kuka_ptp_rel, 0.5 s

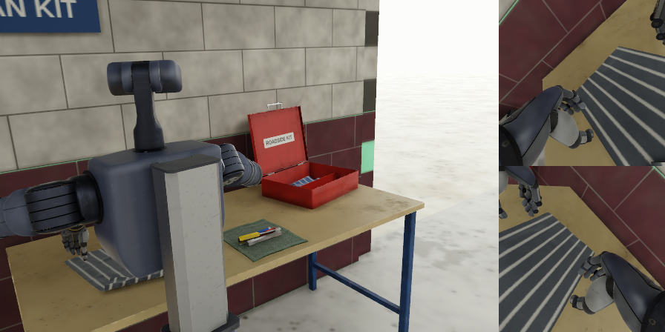R joints 56 53 -71 119 44 -68 55, 492 -163 94, -9 5 -99, 97 23 -8, 43, tips 15 18 124, 21 76 125, 4 76 125, -13 77 122, -28 79 109. L joints 74 33 -96 110 36 -71 79, 521 61 78, -1 0 -100, -99 16 1, 43, tips 15 -18 124, 21 -76 125, 4 -76 125, -13 -77 122, -27 -79 109. Torso joints 730. Base. Camera -832 430 697, 74 -62 -25, -65 -76 -4

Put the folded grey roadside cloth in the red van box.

R: PTP_REL {A1 -0.65, A2 -6.40, A3 -1.40, A4 -9.21, A5 -6.97, A6 3.56, A7 -2.86}
L: PTP_REL {A1 -2.75, A2 -2.26, A3 -0.55, A4 -5.45, A5 -2.88, A6 2.51, A7 0.01}
L: GRIP(43.3)
